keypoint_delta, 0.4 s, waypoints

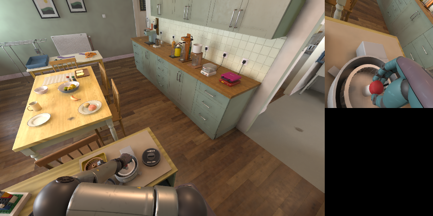R -257 884 425, -1 100 -1, 12 1 99, 22, tips 11 27 124, 25 63 125, 6 64 125, -10 43 56, -22 42 51. Base. Camera 1765, 0 65 76, 100 0 0

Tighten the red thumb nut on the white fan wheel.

R499501498496501520508500485t507510498i499495499m499496498r500500500l500500500 B500500500
